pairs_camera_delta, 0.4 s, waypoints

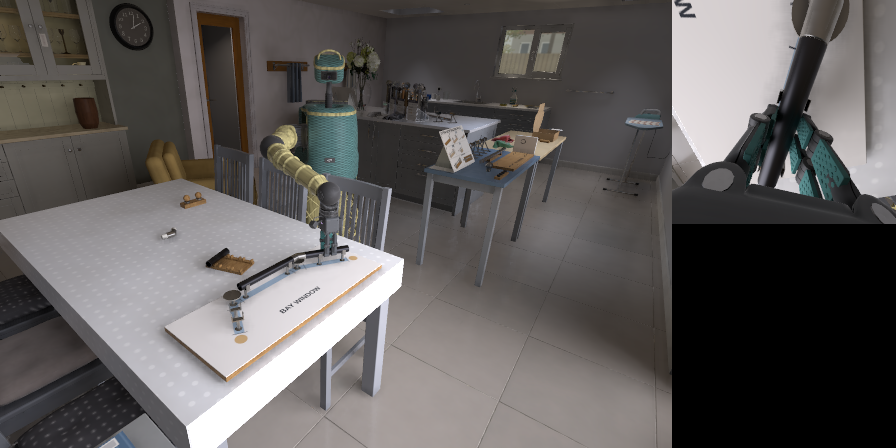R -30 100 1425, -2 92 40, -36 -38 85, 27. Base. Camera 1483, 2 -91 -40

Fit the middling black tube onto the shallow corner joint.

position x=-1 y=+0 z=+0 rotation rx=+0.5 ry=-0.5 rz=-0.5 grip=-27 | base forward=+0 left=+0 turn_left=+0.0
